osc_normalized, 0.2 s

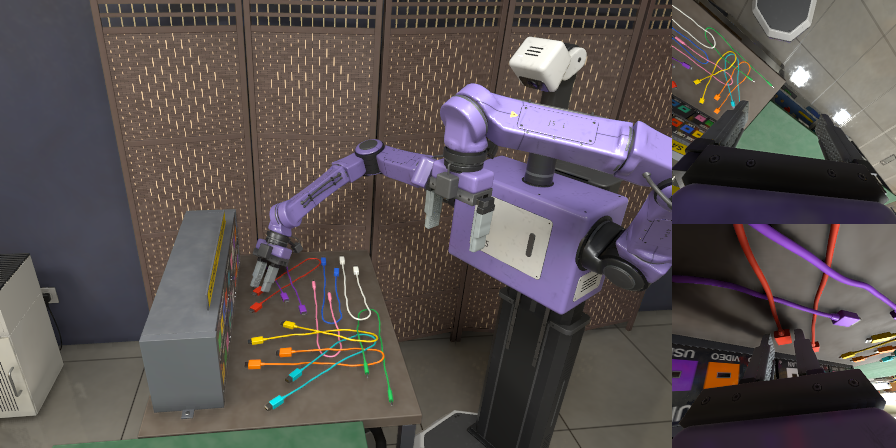R 517 -488 21, 54 18 -82, -32 95 0, 30. L 417 75 409, 0 0 -100, 0 100 0, 94. Camera 1051 575 821, -53 -71 -46, -81 59 1

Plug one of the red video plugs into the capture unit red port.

[0.001, -0.001, -0.003, 0.000, 0.000, 0.000, 1.00, 0.000, 0.000, 0.000, 0.000, 0.000, 0.000, -1.00]
